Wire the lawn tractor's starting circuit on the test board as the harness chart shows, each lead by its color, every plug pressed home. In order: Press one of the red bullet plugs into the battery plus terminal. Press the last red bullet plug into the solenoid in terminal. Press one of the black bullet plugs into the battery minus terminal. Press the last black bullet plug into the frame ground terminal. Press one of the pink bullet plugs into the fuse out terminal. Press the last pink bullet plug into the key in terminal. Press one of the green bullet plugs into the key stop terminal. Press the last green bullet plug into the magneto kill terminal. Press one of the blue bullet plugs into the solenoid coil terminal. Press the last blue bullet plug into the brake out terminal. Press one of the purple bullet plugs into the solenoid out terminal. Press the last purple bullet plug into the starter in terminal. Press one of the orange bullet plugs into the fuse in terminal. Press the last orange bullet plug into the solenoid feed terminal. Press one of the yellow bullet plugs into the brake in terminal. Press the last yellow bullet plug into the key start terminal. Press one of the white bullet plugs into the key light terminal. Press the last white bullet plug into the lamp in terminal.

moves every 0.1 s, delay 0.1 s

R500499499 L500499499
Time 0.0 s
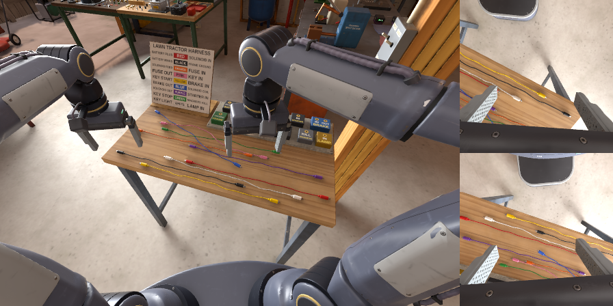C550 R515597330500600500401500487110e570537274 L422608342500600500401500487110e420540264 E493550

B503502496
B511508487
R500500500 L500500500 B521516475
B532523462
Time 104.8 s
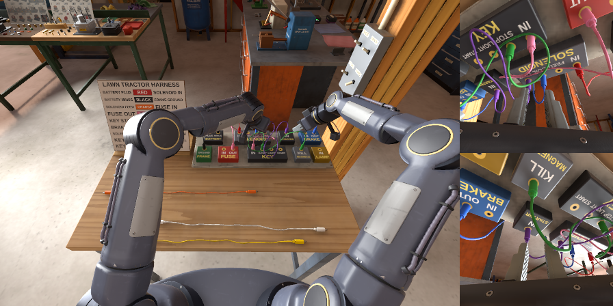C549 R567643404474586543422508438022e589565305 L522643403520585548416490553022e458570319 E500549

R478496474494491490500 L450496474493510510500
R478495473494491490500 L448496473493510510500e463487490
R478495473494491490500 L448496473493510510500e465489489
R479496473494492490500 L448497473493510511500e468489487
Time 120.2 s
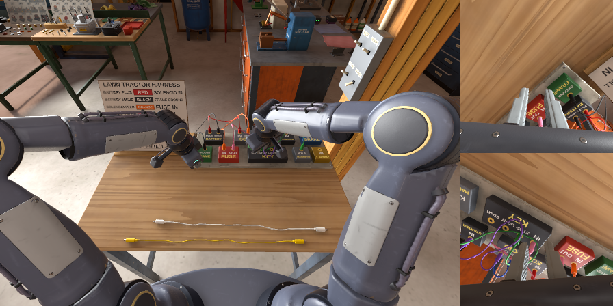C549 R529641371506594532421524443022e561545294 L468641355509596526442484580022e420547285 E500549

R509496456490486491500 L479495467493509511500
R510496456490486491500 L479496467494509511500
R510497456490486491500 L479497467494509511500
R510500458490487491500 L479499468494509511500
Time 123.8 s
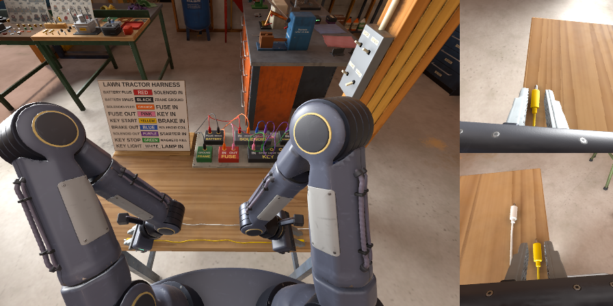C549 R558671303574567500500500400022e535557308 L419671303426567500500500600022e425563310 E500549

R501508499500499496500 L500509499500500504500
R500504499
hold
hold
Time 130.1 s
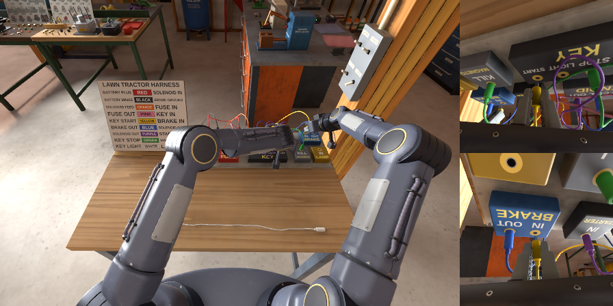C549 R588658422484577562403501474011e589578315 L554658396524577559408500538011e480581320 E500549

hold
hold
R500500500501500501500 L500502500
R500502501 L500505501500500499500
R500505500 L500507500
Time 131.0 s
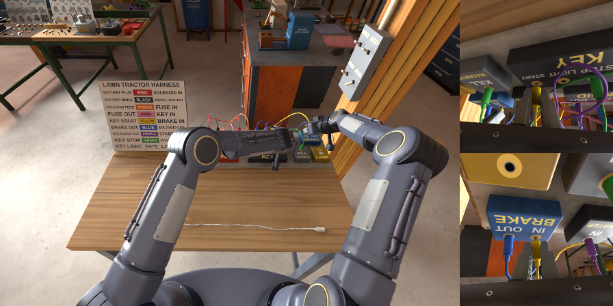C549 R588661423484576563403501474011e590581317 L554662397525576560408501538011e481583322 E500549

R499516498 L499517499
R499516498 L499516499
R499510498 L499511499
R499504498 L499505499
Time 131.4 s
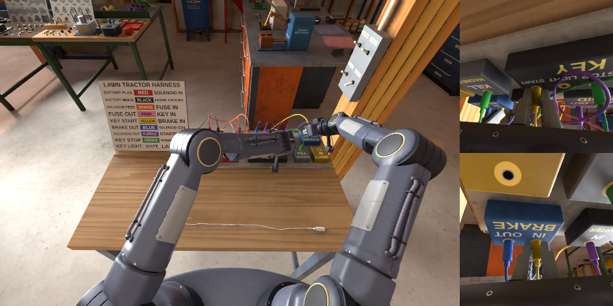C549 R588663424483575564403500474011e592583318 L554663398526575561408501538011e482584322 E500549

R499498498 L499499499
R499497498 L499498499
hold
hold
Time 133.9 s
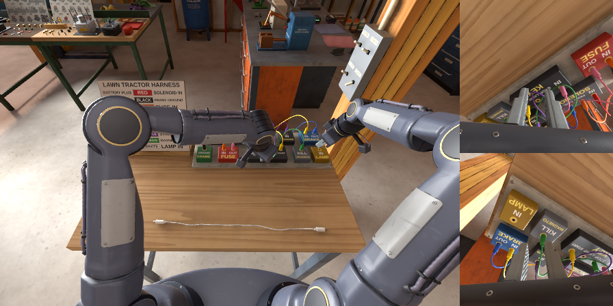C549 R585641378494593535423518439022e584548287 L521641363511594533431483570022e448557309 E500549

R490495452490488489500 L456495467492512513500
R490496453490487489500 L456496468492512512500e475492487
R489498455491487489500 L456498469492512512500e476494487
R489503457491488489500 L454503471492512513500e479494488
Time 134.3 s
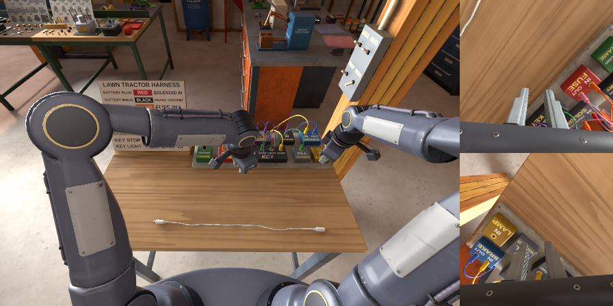C549 R582639358504597522439520423022e580542276 L503639349499598522448481583022e437552303 E500549

R489508460491488489500 L454508473492512513500e483495489
R489512463490488489500 L454513475492512513500e484497491
R489514465490488489500 L454516476492511512500
R489516465491488489500 L454516476492511512500
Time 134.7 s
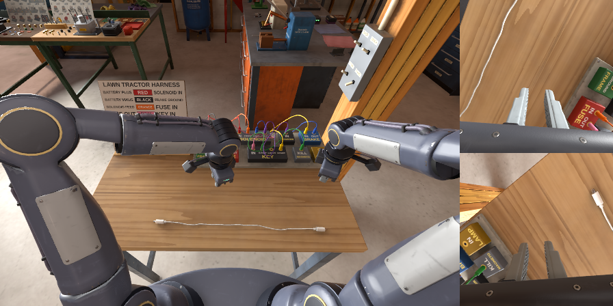C549 R577643342518598511458518411022e578541272 L484644338484598512467483593022e430550298 E500549

R490516466491488490500 L455515477493512512500
R490515466491488490500 L456515477493512512500
R489515466491488489500 L455516477493512512500
R489514468491489489500 L457515478493511512500
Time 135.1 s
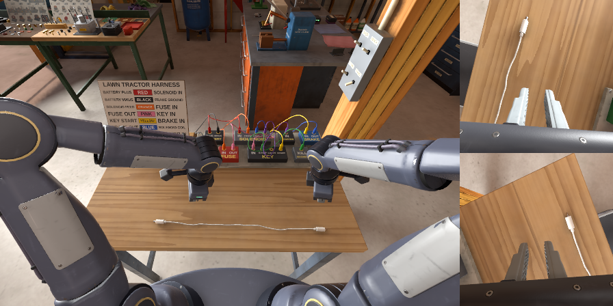C549 R573650327532595503477511403022e576540275 L465651328469595506487490599022e426549294 E500549

R490514469491489490500 L458514479493511512500
R492512474493491492500 L465511483494509510500
R494508482496494495500 L476507488496506506500
R497504489497496497500 L486504493498503504500
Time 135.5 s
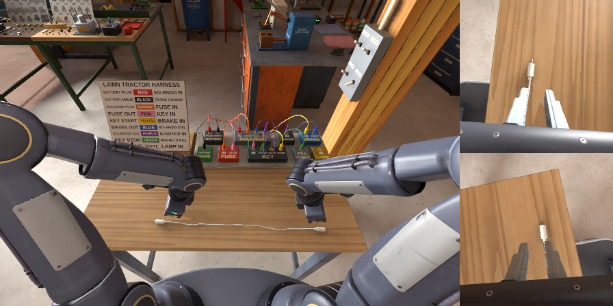C549 R569656315545589498493502400022e572541280 L448656320455589502503499600022e424550293 E500549

R499501495 L495501496
hold
R500500499 L501499499500500500500
hold
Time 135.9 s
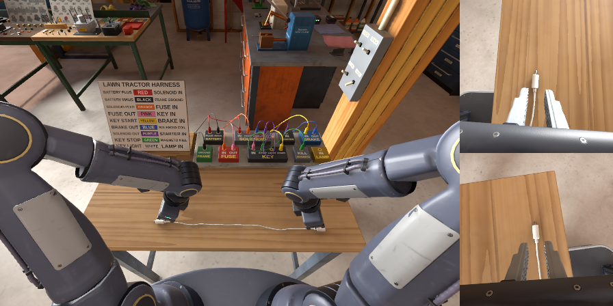C549 R569657314547588498496500400022e571541281 L446657319453588502504500600022e424550293 E500549

hold
L500500499
R500500499
L501500499
R501500499 Le497503503
L500500500
hold
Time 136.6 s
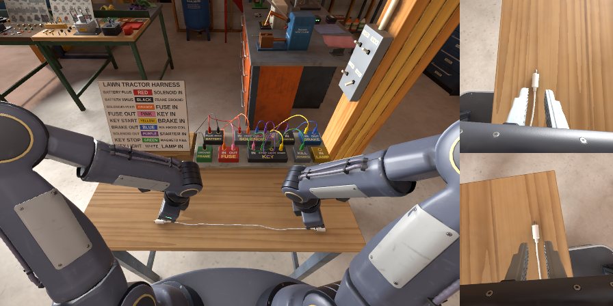C549 R569657314547588498495500400022e571541281 L446657319453588502504500600022e423551294 E500549

R500500499500500499500 L499500499
R503504499500500496500 L497504498500500503500
R506509499500500493500 L494509499500500507500
R510514499500499489500 L491514500501500511500
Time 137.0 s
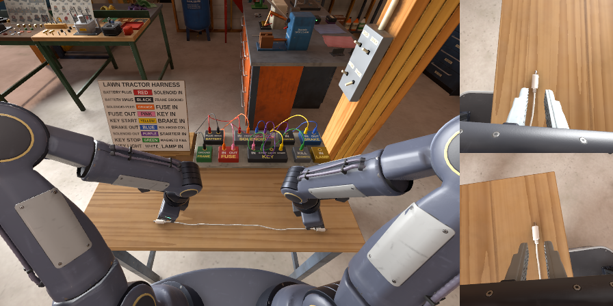C549 R570659314550587498495500400022e569543286 L445659319450587502504500600022e425552298 E500549

R513517499500499486500 L489517499501500514500
R514519499499499484500 L487519499501500516500
R513518500499500485500 L488519499501500515500
R509517499500500488500 L492518499501500513500
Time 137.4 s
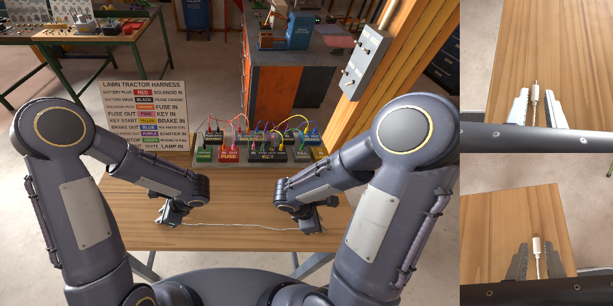C549 R575666314567574497497500400022e558551303 L440667319433574502504500600022e434562312 E500549

R506516498500499490500 L496516498501500510500
R502512499500499494500 L498512498501500506500
R500509499500500496500 L499508499500500504500
L500504500500500502500
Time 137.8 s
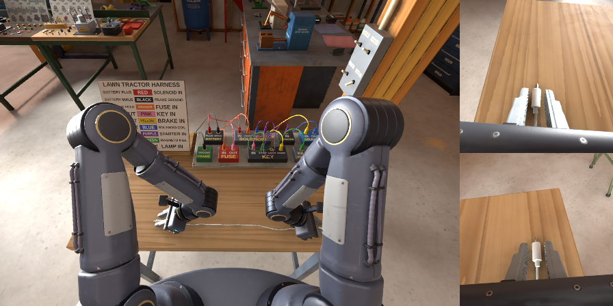C549 R578673313576565498497500400022e550559313 L438673318424565503504500600022e442569319 E500549

L501501499
hold
hold
R500500499500500500478 L500500499500500500478
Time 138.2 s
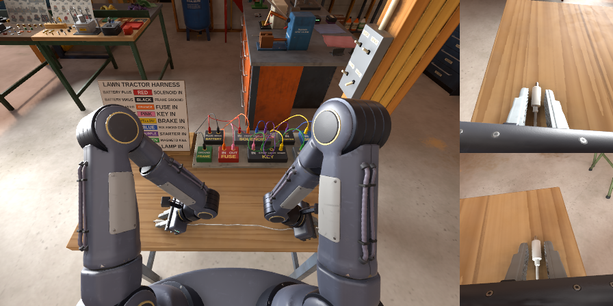C549 R578674313576564498497500400022e550560313 L439674319423564503504500600022e442570320 E500549

hold
hold
hold
hold
hold
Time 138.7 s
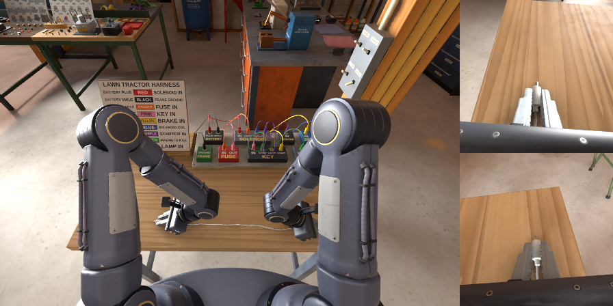C549 R578674313576564498497500400011e550560313 L439674319423564503504500600011e442570320 E500549

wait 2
R500493500501501501500 L500493499501498498500
R500486500502502503500 L501486500503497496500
R502477502504503507500 L508477502505495494500
R504471507506505509500 L516470506507493492500
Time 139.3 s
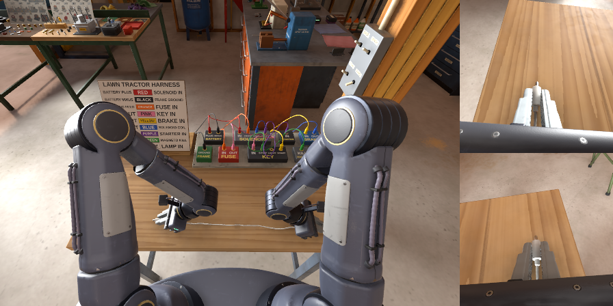C549 R578668314573569498494503400011e556553305 L440668319427568502499496600011e439564314 E500549

R506469512507507511500 L526468512509491490500
R507468517507507512500 L533469516509490489500
R508469519507507512500 L537469517509490489500e496486484
R508469520508507512500 L539468518510490488500
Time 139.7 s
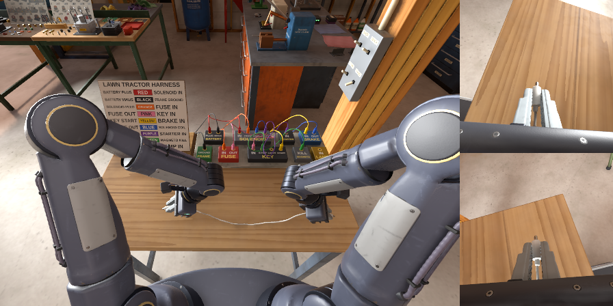C549 R581654321559580498482511402011e570542285 L453654326438579503484484597011e436555305 E500549

R507468521508507512500 L539468518510489488500
R507469520508507512500 L538469518510490488500
R508469520508507513500 L538469519510490488500
R508468520508507513500 L538469519510490488500
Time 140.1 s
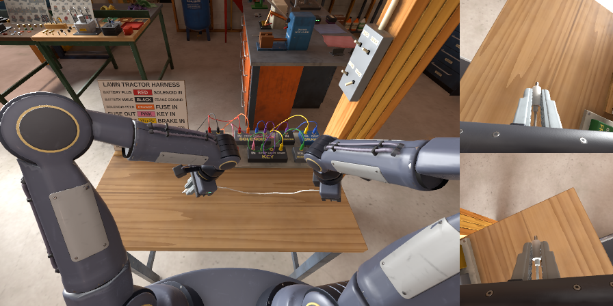C549 R584641331543590503469518407011e577539270 L470641335453588507465474590011e437550300 E500549

R508467521508507512500 L540468519510489488500
R508469521508507512500 L539469519510490488500
R507473523508507512500 L538473521510490488500
R507478527508508513500 L539478525510489488500e513504508
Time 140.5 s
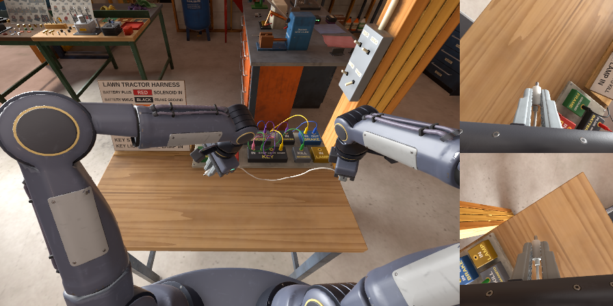C549 R587628340526596510456521413011e579539264 L488628344467593514446469578011e442549299 E500549

R508486532508508513500 L540487530510490488500e516508513
R507494535508507512500 L539494533510490488500e519510514
R507497537508507512500 L539497534511490488500e521511514
R507498538509507512500 L539498535511490488500
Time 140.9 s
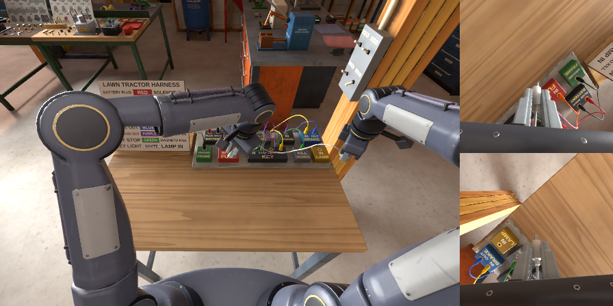C549 R590624355508598519442520421011e579540271 L505624358481595524429470564011e450553305 E500549

R507499539509507513500 L540499536511490488500
R507499538509507513500 L540499537511490488500
R507498538508507512500 L539499537511490487500
R507498538508507512500 L538499536511490487500
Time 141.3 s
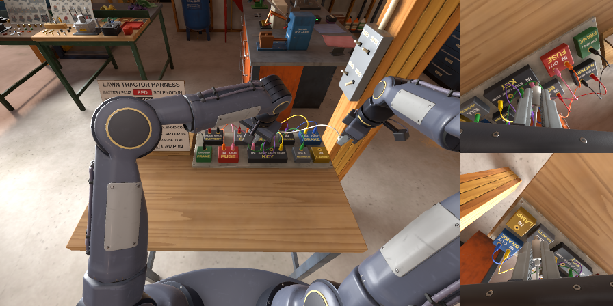C549 R594624373492595530430517430011e582545281 L522623374493593536415475547011e461559311 E500549

R507498538508507513500 L538498536511490488500
R507499538509507513500 L538499536511490488500
R506504535509508512500 L535504533510490488500
R504510529508507511500 L528511528510490489500
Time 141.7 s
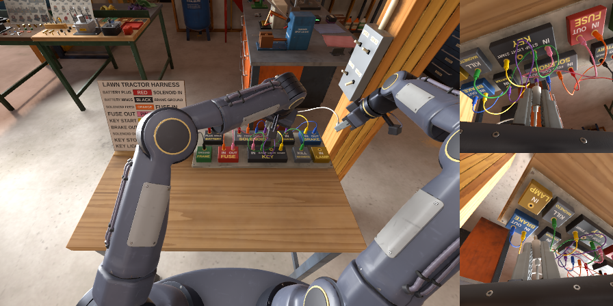C549 R597625389479588543420510440011e587553291 L539624390502587549406485530011e474568314 E500549

R502523519507506511500 L518524518510491489500e511515507
R500536510507506510500 L509537510510492490500e502510507
R498544503506505509500 L503545504508494492500
R498545500505504507500 L500546501505495493500
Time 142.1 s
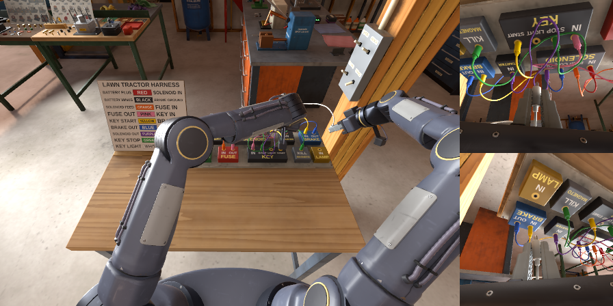C549 R598639396470579553415502448011e594560296 L544638396507579561401496517011e478573316 E500549

R499545499503503504500 L499546500503497495500
R498540499 L498540500502498498500
R498529499 L498529499
R498518499500500500500 L499518499
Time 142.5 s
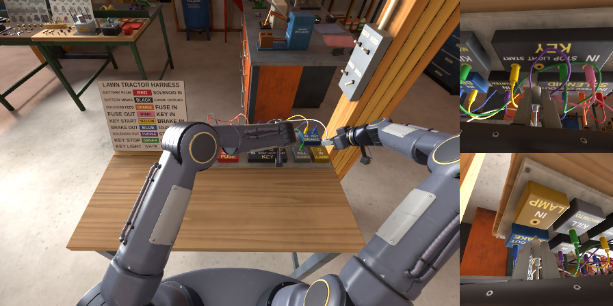C549 R597656396468577556413500450011e600568299 L544656396508577564401500513011e481578318 E500549

R499507498 L499508499
L498502499
hold
R499499499
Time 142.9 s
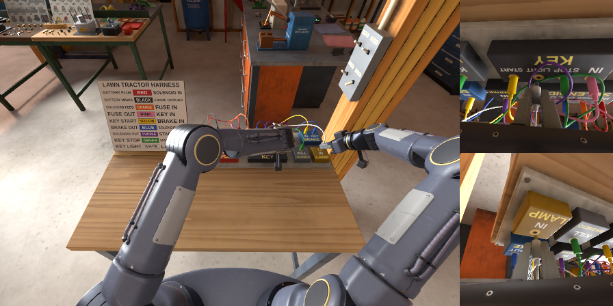C549 R597658396468577556413500450011e600569300 L544658396508577564401499513011e481579318 E500549

hold
hold
hold
R498498499 L498498499
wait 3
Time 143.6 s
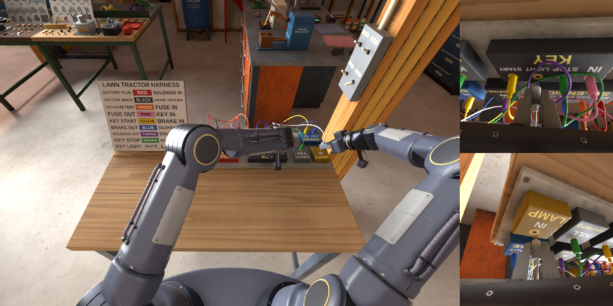C549 R597658396468577556413500450011e600569300 L544658396508577564401499513011e481578318 E500549

L499503499
L499506500
L499505500
L499503500
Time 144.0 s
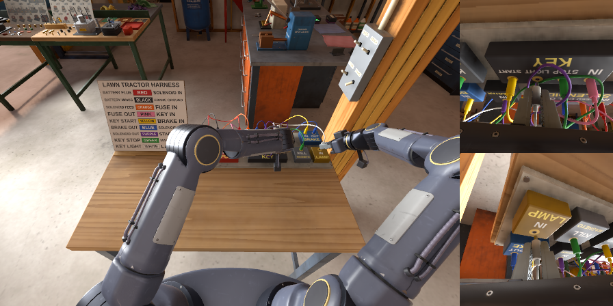C549 R597658396468577556413500450011e600569300 L544660397508577564401499513011e482579319 E500549

L498501501
L496500502
L496499502
L497499502
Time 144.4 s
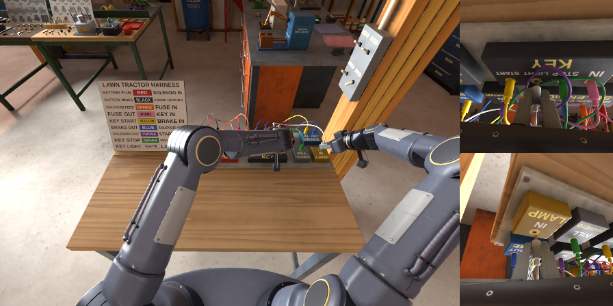C549 R597658396468577556413500450011e600569300 L543660398508577564401499513011e481580319 E500549

L498499501
hold
L500498497
L502498495
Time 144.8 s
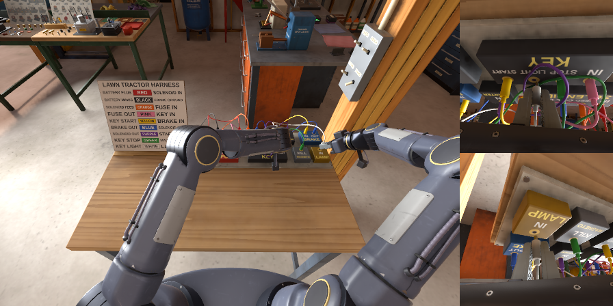C549 R597658396468577556413500450011e600569300 L543660398508577563401500513011e481580319 E500549

L502497495
L501497496
hold
hold
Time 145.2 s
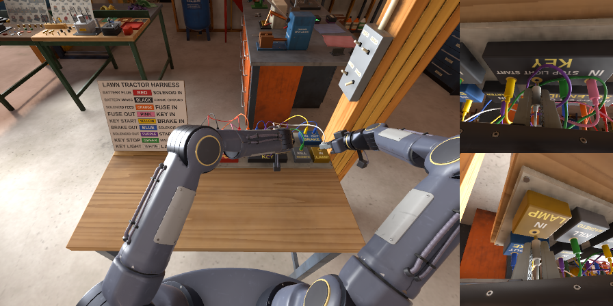C549 R597658396468577556413500450011e600569300 L544660397508577564401499513011e482579319 E500549

hold
R499501501501500501500 L499498498500500499500
R499503502
R500505501 L499501499
R499506500 L498505499
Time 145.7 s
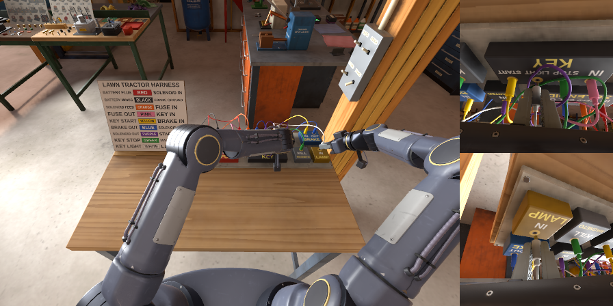C549 R597659397467576556413500450011e601571300 L544660397509577563401500513011e481579319 E500549

R499508499 L498508499
R499510499 L499511498
R499514499 L499514499
R499516499 L499517499
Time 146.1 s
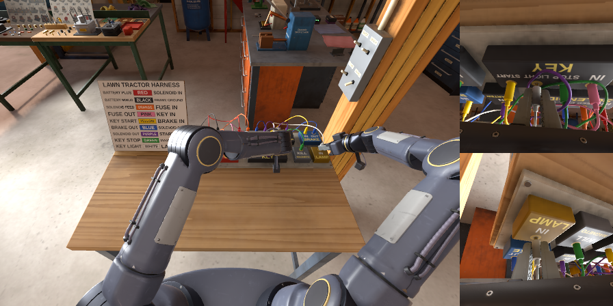C549 R597662397467575557413500450011e603573302 L544662397509576565401501513011e483580320 E500549

R499515499 L499516499
R499511499 L499511498
R499505499 L499505498e495505504
R499499499 L499499498e494502503
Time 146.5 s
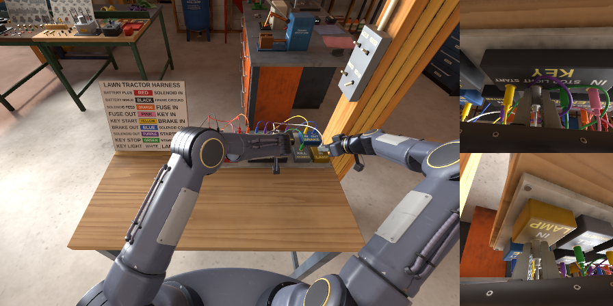C549 R598663398467575558413500450011e603574302 L544663398509575565401500513011e483581320 E500549

R499498499 L499498498
hold
hold
hold
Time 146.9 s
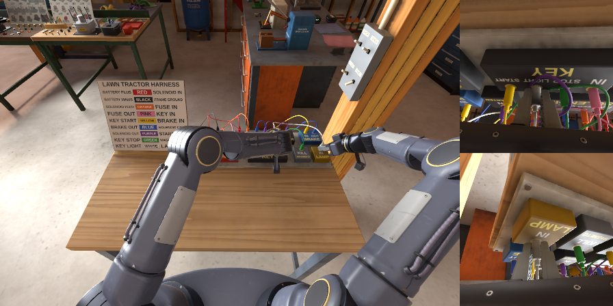C549 R597662397467576556413500450011e602572301 L544663397508577564401500513011e481581319 E500549

R499498499500500500511 L499498498500500500511
hold
hold
hold
hold
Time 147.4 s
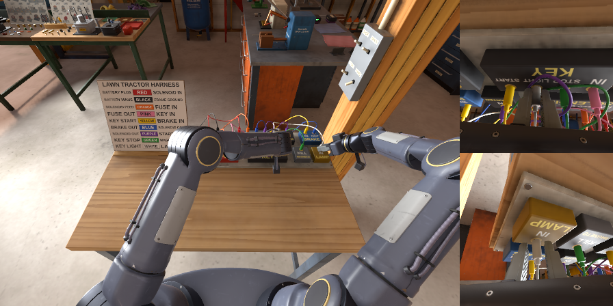C549 R597662397467576556413499450022e602572301 L544663397508577564401500513011e482581319 E500549

hold
hold
hold
R499499498 L499499499
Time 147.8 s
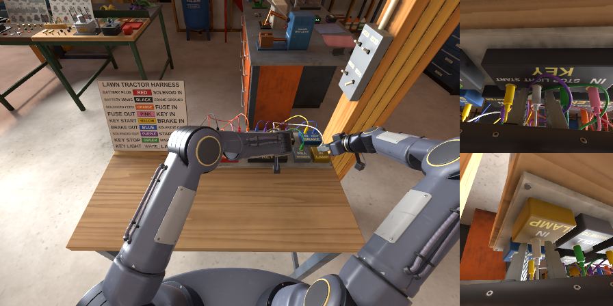C549 R597662397467576556413500450022e602572301 L544662396508577564401500513022e482581319 E500549

R501496496 L498496497
R503491493 L497491492
R505482488 L497483486
R508474483 L496475480
